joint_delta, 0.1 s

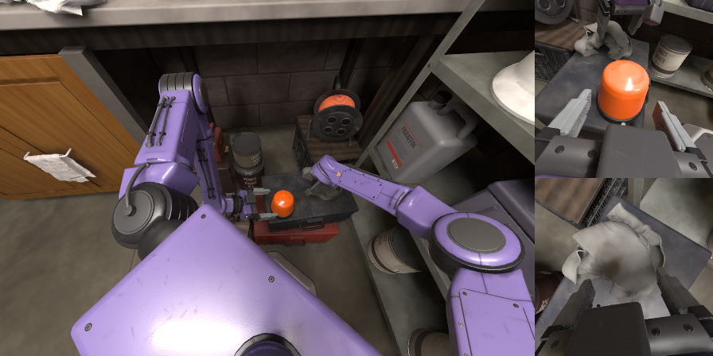R joints 90 -9 57 66 58 65 -111, 557 97 445, 42 0 -91, 0 -100 0, 94. L joints 105 42 -7 134 -89 86 -60, 328 215 453, 73 -53 -44, -59 -81 0, 94. Torso joints 397. Camera 103 43 1098, 41 33 -85, 63 -78 0

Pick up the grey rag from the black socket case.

R437472481409492460485500 L391545593417404555480500
